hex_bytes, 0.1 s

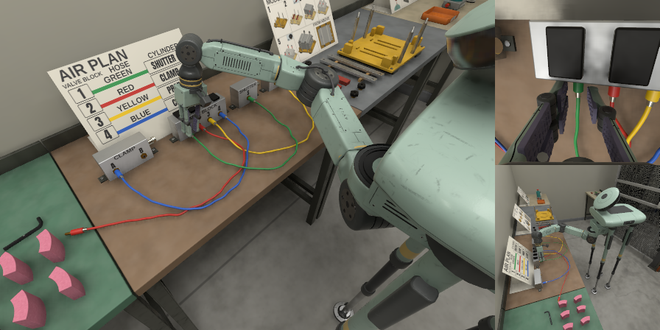R -197 549 667, -15 98 -14, 70 20 69, 24. Base. Camera 608, -2 74 67, 100 2 0

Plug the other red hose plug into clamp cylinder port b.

7EB7667618358197B0CBB800800800
